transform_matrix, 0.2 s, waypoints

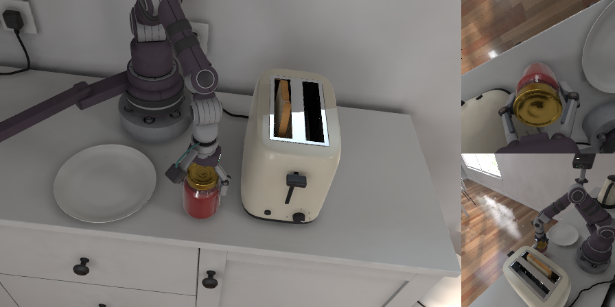R 268 -70 69, 0 1 -100, -82 -57 0, 70. Camera 624 -371 676, -47 48 -74, 65 76 9
matrix: 0.574 -0.819 0.001 0.268 -0.819 -0.574 0.005 -0.070 -0.004 -0.004 -1.000 0.069; gripper: 0.070

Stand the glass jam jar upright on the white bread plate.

matrix: 0.574 -0.819 0.001 0.268 -0.819 -0.574 0.005 -0.070 -0.004 -0.003 -1.000 0.071; gripper: 0.061
